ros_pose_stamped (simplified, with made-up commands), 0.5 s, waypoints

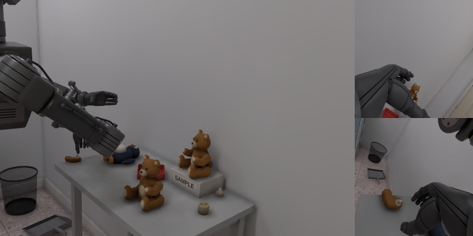R 357 195 73, 4 2 -100, 55 84 3, 48, tips 13 9 104, 17 70 105, 3 70 105, -10 71 102, -23 72 92. L 446 161 286, -9 -100 0, -98 9 -19, 81, tips 13 11 103, 18 -89 104, 4 -90 105, -10 -90 102, -23 -88 86. Base. Camera -42 -1082 562, 55 80 -25, 83 -55 6
right_pose: {position: {x: 0.3567, y: 0.1954, z: 0.0732}, orientation: {x: 0.285, y: 0.958, z: 0.013, w: 0.015}}
right_gripper: {position: 0.0478}
right_thumb: {thumb_x: 0.0127, thumb_y: 0.0094, thumb_z: 0.1044}
right_index: {index_x: 0.0174, index_y: 0.0695, index_z: 0.1054}
right_middle: {middle_x: 0.0032, middle_y: 0.0701, middle_z: 0.1052}
right_ring: {ring_x: -0.0105, ring_y: 0.0707, ring_z: 0.1025}
right_little: {little_x: -0.0232, little_y: 0.0720, little_z: 0.0916}
left_pose: {position: {x: 0.4456, y: 0.1608, z: 0.2860}, orientation: {x: 0.426, y: -0.565, z: 0.524, w: 0.473}}
left_gripper: {position: 0.0806}
left_thumb: {thumb_x: 0.0130, thumb_y: 0.0105, thumb_z: 0.1033}
left_index: {index_x: 0.0177, index_y: -0.0895, index_z: 0.1041}
left_middle: {middle_x: 0.0035, middle_y: -0.0896, middle_z: 0.1052}
left_ring: {ring_x: -0.0104, ring_y: -0.0900, ring_z: 0.1020}
left_little: {little_x: -0.0233, little_y: -0.0880, little_z: 0.0855}
base: {forward: 0.0000, left: 0.0000, turn_left: 0.000}

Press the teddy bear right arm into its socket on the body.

right_pose: {position: {x: 0.3301, y: 0.2365, z: 0.0705}, orientation: {x: 0.262, y: 0.965, z: -0.001, w: 0.000}}
right_gripper: {position: 0.0479}
right_thumb: {thumb_x: 0.0127, thumb_y: 0.0092, thumb_z: 0.1044}
right_index: {index_x: 0.0175, index_y: 0.0694, index_z: 0.1054}
right_middle: {middle_x: 0.0032, middle_y: 0.0699, middle_z: 0.1052}
right_ring: {ring_x: -0.0105, ring_y: 0.0705, ring_z: 0.1025}
right_little: {little_x: -0.0233, little_y: 0.0720, little_z: 0.0915}
left_pose: {position: {x: 0.4454, y: 0.1607, z: 0.2864}, orientation: {x: 0.425, y: -0.565, z: 0.525, w: 0.474}}
left_thumb: {thumb_x: 0.0129, thumb_y: 0.0106, thumb_z: 0.1036}
left_index: {index_x: 0.0176, index_y: -0.0895, index_z: 0.1044}
left_middle: {middle_x: 0.0036, middle_y: -0.0901, middle_z: 0.1052}
left_ring: {ring_x: -0.0104, ring_y: -0.0900, ring_z: 0.1021}
left_little: {little_x: -0.0232, little_y: -0.0884, little_z: 0.0861}
